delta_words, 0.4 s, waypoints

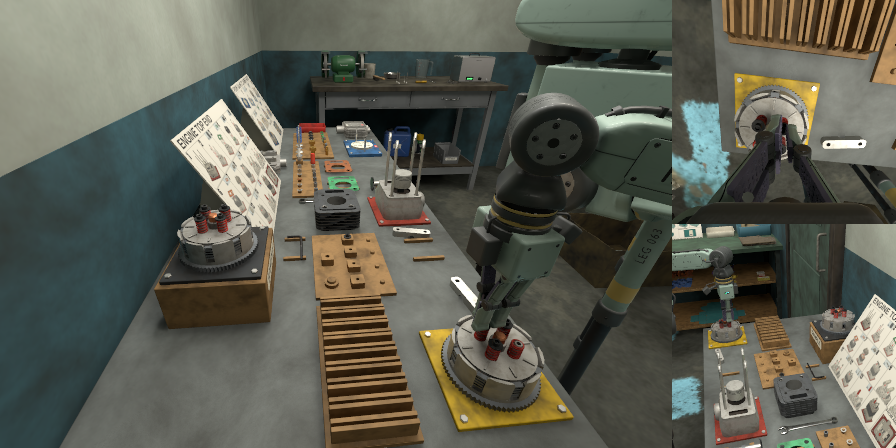R 209 328 316, 0 100 0, -21 0 98, 5. Base. Camera 431, 0 51 86, 100 -1 0

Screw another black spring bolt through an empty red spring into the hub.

R right 2 near 1 cw 54 close 5 B500500500
